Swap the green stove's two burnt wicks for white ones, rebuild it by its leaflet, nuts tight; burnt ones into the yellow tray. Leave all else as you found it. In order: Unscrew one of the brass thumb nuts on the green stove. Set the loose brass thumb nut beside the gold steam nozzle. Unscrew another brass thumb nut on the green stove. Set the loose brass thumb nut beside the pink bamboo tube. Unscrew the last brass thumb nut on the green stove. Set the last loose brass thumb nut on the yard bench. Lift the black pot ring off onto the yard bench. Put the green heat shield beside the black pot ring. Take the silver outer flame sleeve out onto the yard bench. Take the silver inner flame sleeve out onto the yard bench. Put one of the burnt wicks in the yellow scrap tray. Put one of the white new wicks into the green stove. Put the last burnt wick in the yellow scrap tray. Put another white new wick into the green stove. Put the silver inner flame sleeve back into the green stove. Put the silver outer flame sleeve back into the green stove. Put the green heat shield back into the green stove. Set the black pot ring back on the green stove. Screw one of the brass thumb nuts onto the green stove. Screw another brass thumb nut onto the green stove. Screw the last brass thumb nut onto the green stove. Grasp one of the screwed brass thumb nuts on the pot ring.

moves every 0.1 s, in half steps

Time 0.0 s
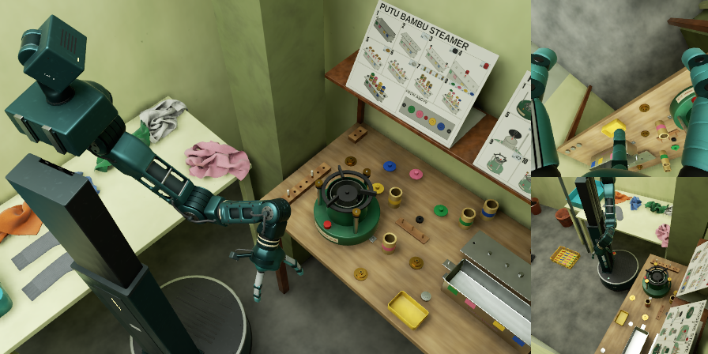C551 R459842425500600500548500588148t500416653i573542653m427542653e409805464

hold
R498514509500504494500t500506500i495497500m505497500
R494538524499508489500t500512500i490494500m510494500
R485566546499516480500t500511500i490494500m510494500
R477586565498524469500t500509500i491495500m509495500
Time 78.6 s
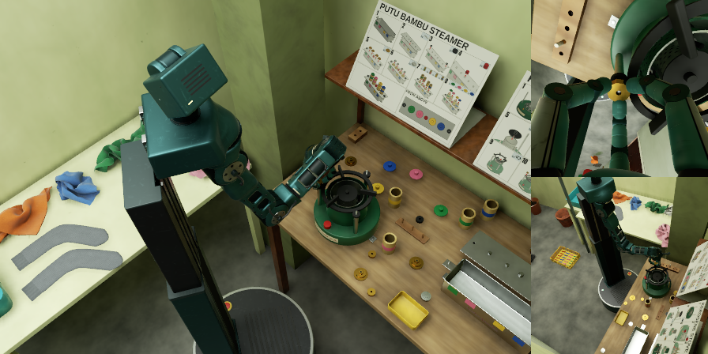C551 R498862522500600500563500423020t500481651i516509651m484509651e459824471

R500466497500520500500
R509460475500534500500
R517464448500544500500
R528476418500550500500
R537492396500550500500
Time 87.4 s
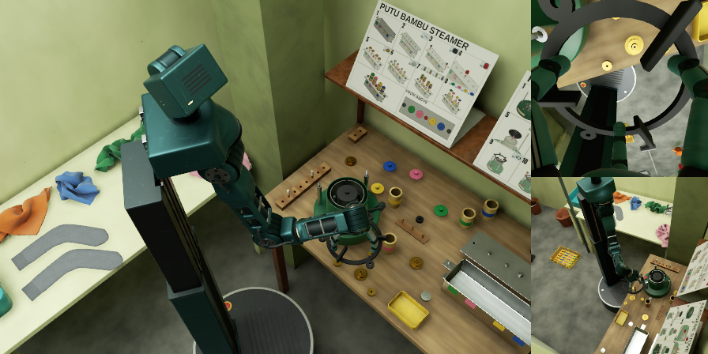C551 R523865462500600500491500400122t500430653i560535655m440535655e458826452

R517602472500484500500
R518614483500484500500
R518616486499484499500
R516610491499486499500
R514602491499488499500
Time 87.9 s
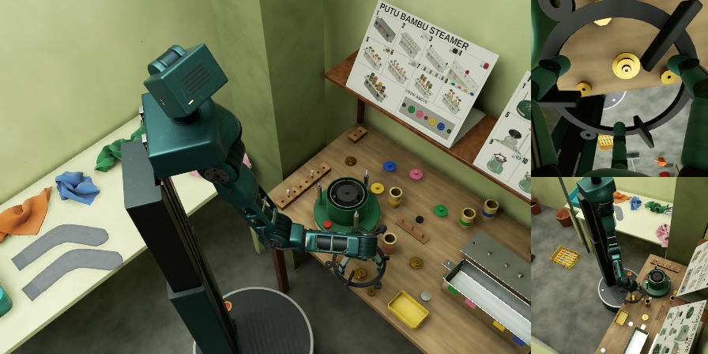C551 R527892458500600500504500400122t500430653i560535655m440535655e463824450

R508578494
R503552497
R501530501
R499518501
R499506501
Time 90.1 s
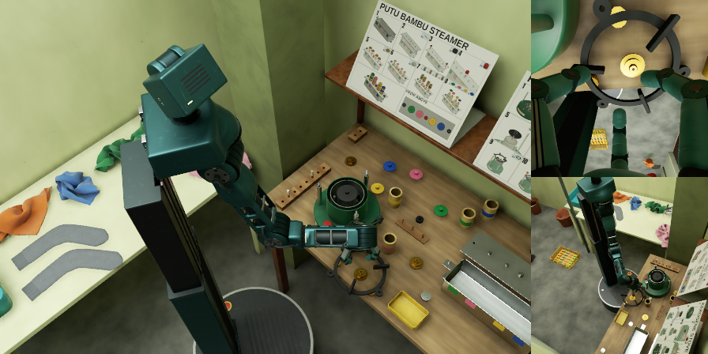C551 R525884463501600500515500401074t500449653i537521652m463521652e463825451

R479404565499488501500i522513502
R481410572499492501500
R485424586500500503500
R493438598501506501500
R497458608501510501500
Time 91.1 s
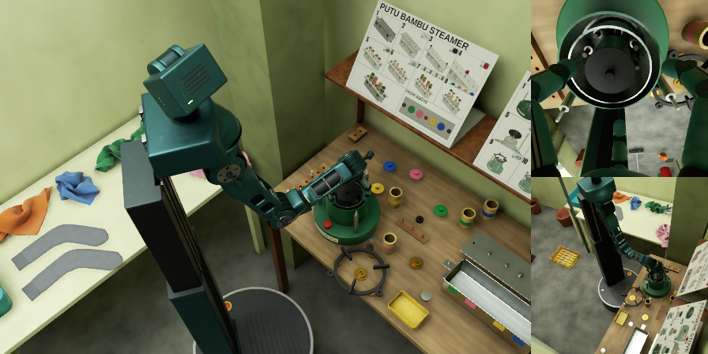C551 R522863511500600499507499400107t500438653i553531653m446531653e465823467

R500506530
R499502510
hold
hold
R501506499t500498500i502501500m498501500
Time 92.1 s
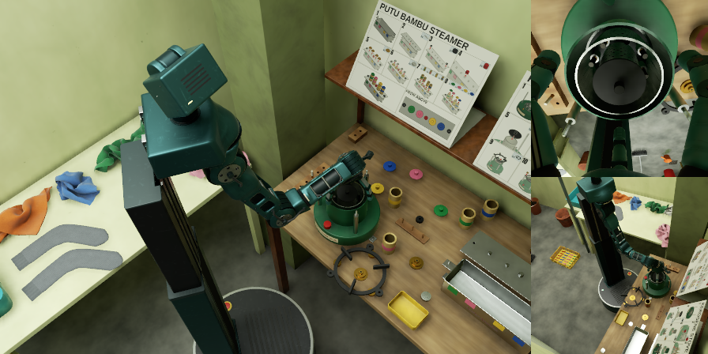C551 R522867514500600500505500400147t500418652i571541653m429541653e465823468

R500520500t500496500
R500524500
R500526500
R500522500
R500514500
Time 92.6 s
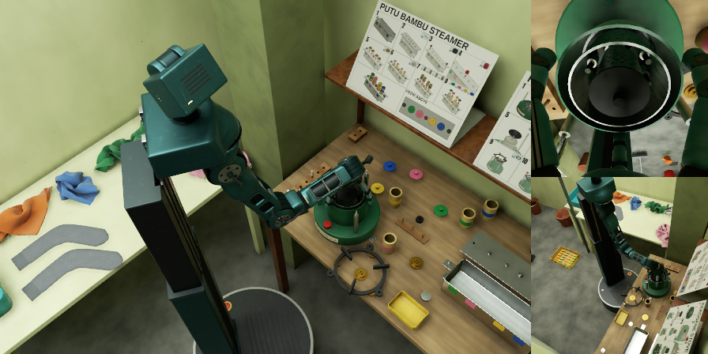C551 R522873514500600500505500400148t500415652i573542652m427542652e464823467

hold
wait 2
Rt500506500i494497500m505497500
Rt500511500i490494500m509495500
Rt500508502i489494503m511494503
Rt500518504i476486505m524486505
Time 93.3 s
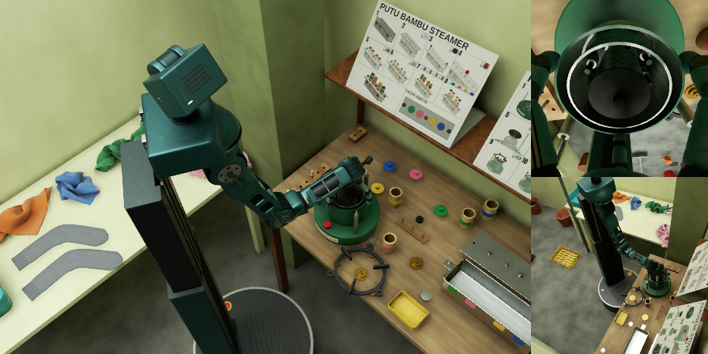C551 R522873514500600500505500400140t500422652i568539652m432539652e464823467

Rt500530504i459477503m541476503
Rt500534503i456475501m544474501
R500492500500502500500
R500476500500506500500
R500458500500510500500
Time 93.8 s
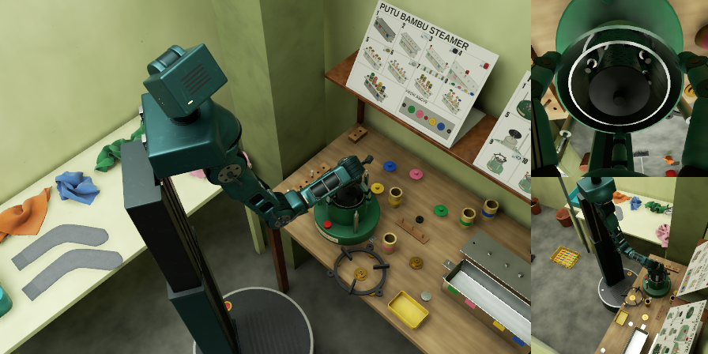C551 R522871514500600500503500400137t500423654i566538653m433538653e464823467

R500446500500514500500
R500424500500518500500
R500398500500524500500
R500384497500528500500
R501388490499530501500
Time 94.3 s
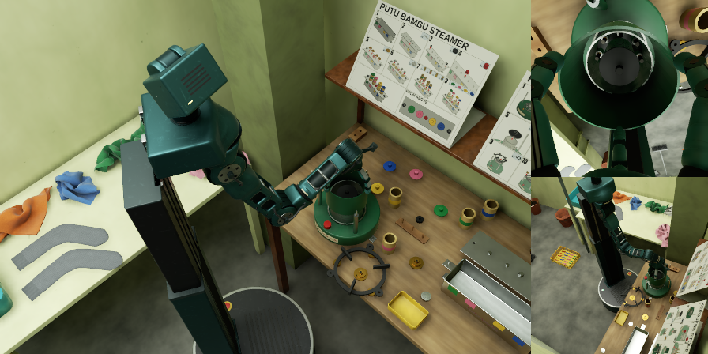C551 R522850514500600500485501401137t500423654i565538654m432539653e467822469

R502406467499528501500t500532502i458477500m546473500
R506430433500528500500
R509456400500530500500
R511478380499530501500i458477500m545474500
R512494373499528501500
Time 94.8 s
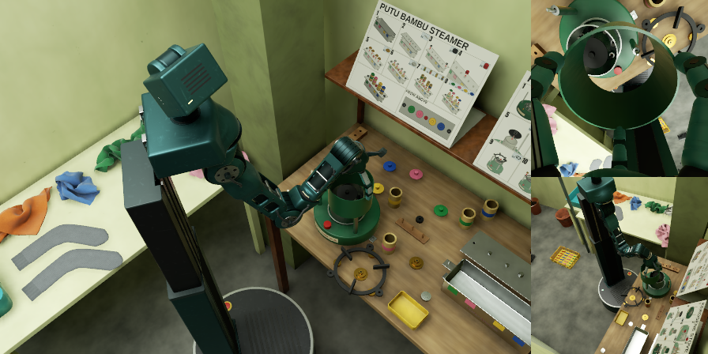C551 R524833495500600501459501409136t500423654i565538654m432539653e470821464

R513504372499526501500
R512520382499518499500i458477500
R511538395499504499500i458477500
R508566416499486501500i458477500m545473500
R509592439499470501500i458478500
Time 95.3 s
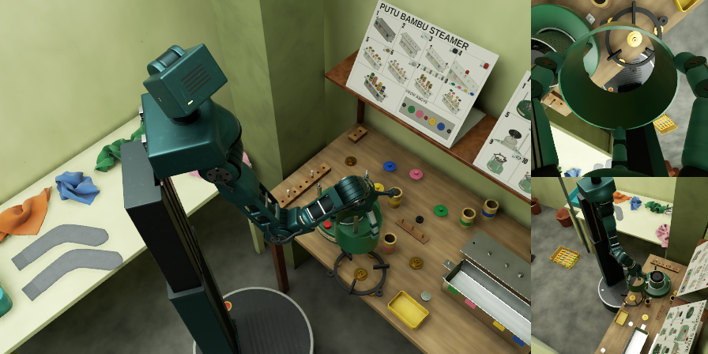C551 R526841466500600501451501413136t500423654i565538654m432539653e465824453

R509612457499462499500i458478500
R508620467499458499500i458478500
R506614476499460499500i458478500
R502600486500464500500t499532502i458478500
R501576493500472500500t499532502i458478500m545473500
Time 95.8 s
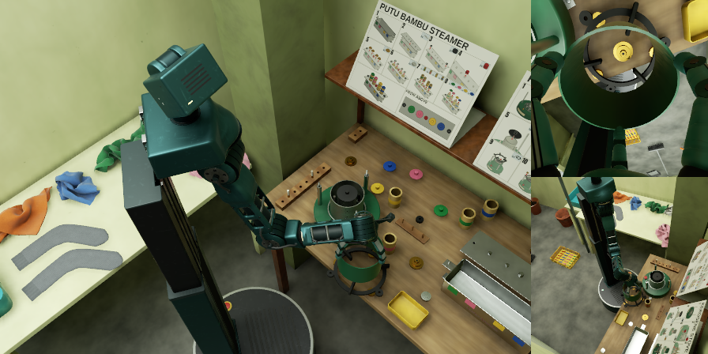C551 R528871458500600500484500401137t500423654i565538654m432539653e461825450

R501546499499482499500t499532502i458478500m545473500
R500522500499492499500t499532502i457478500m545473500
R497516500t499532502i457479500m546473500
R497516500500498503500t499532502i457479500m546472500
Ri457475500m545474501
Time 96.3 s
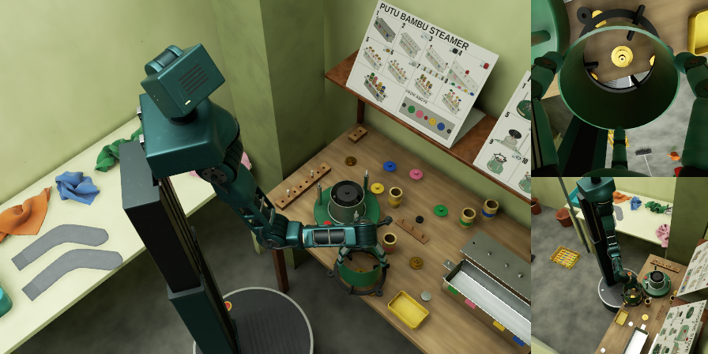C551 R528875457501600500492500400137t500423654i565538654m432539653e462825450

hold
R497516500t500516503i478488503m523487504
Rt500500501i500500501m500500501
R497514500t500499500i501500500m499500500
Rt500499500i501501500m499501500
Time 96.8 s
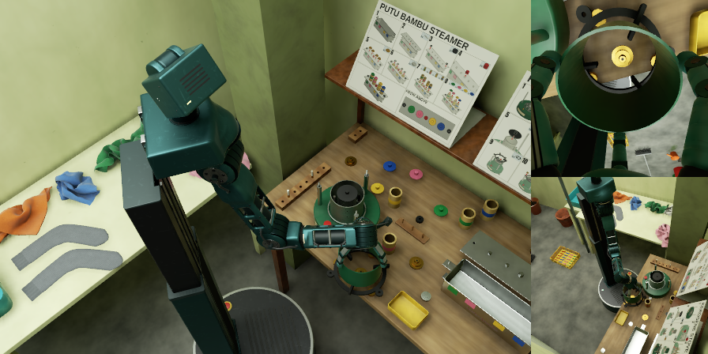C551 R528877457500600500493500400140t500421654i567539654m431540653e462825450

Rt500499500i501500500m499501500
Rt500498501i501501501m499501501
R499486499500504500500t500497500i502501501
R500464500500512500500
R502450513500520500500t500498500
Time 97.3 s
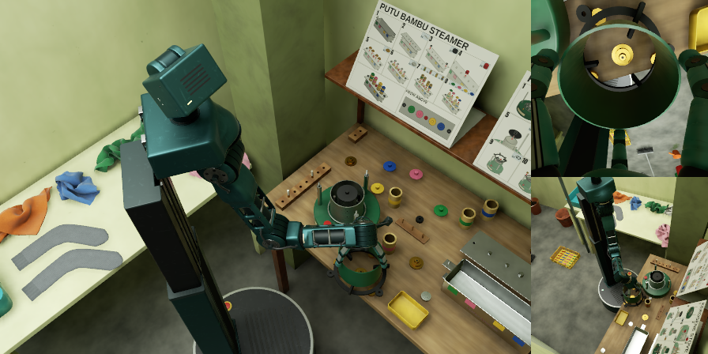C551 R528874457500600500489500401147t500418654i570541654m428541653e462825450

R503450532500524500500t500498499i501501499m499500499
R501460562500522500500i502501499
R498474592500518500500
R492486614500508500500i502501499
R487492620500494500500
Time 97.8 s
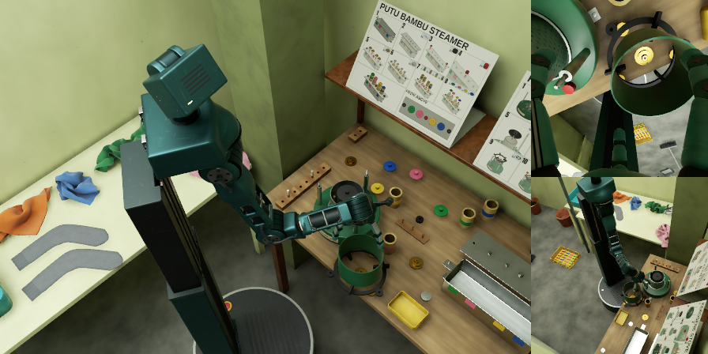C551 R528865472500600500473500404148t500416653i572541653m428542653e460825455

R482494619500486500500
R481494617501482499500m499500500
R482496616503480500500
R482502610503482500500
R486514590501484501500
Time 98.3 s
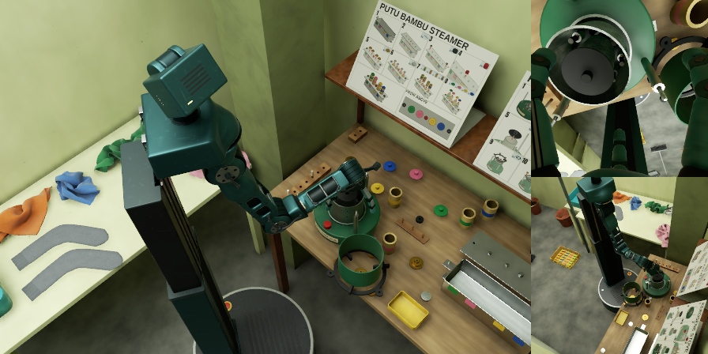C551 R524864506500600500488500401148t500416653i573542653m427542652e463824465

R490534556500488500500
R497544527501492499500
R499544507
R500530500
R500514497
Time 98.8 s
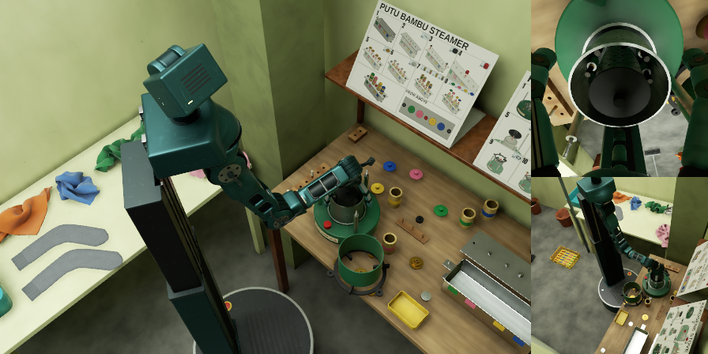C551 R522873514500600500494500400148t500416653i573542653m427542652e463824467

hold
R500500500
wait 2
Rt500503500i498499500m503499500
Rt500509500i493496500m507496500
Rt500512500i490494500m510494500
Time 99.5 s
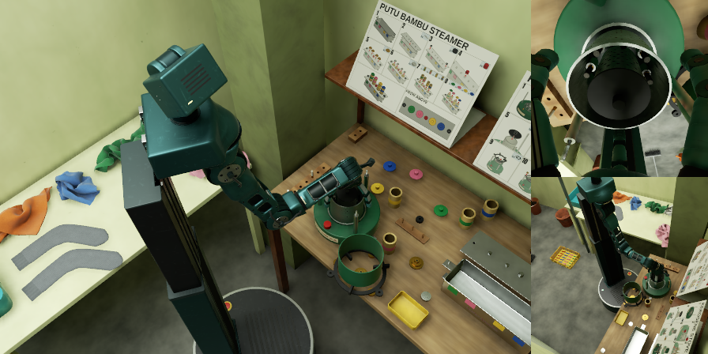C551 R522874514500600500494500400144t500420653i570540653m430540653e462824467

Rt500510500i491495500m510494500
Rt500507500i491495500m510494500
Rt500505500i491495500m510494500
Rt500505500i491495500m509495500
Rt500506500i497498500m499500500
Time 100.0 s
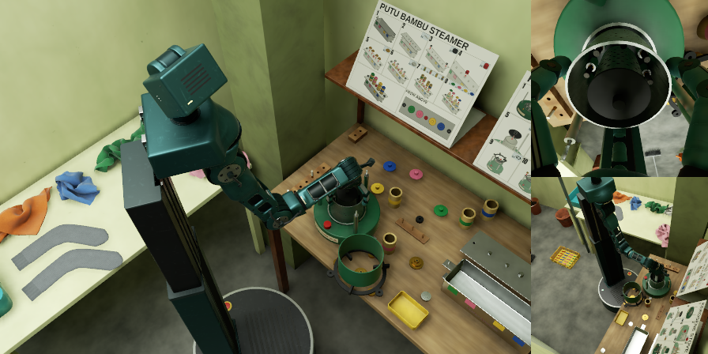C551 R522874514500600500494500400114t500432653i556532653m445532653e462824467

Rt500501500i494497500m506496500
Rt500513501i478487499m523487499
Rt500525500i463479495m538478494
Rt500531499i459476492m542476491
R500498500
R500486500
R500470500t500530498
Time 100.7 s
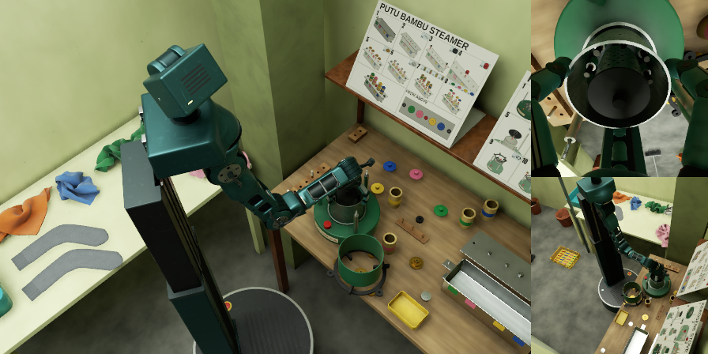C551 R522873514500600500494500400110t500434653i554531653m447531653e462824467

R501454501500498500500
R500444500
R500420500500498500500
R500400500500498500500
R500396500
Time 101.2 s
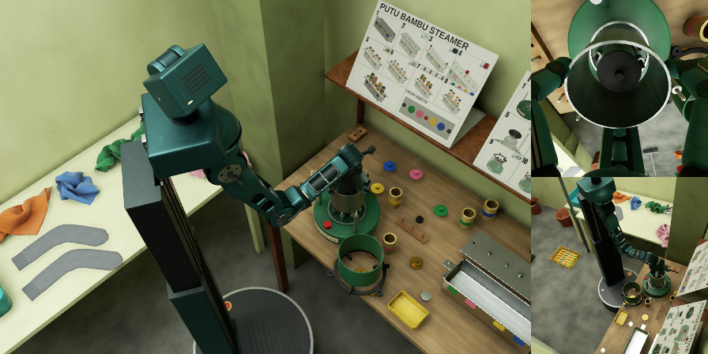C551 R522855514501600500496500400110t500434653i554531653m447531653e466822469

R491410495499498501500
R471436479499496501500
R446464465
R421494450499494501500
R405518444499490501500
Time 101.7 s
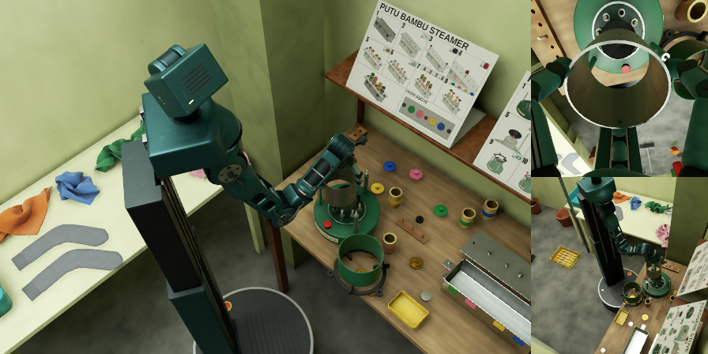C551 R515841509501600500498500400110t500434653i554531653m447531653e464823467

R399542457500480500500
R401560478501472501500
R408572504500466503500
R413576522499466501500
R418582534499466501500
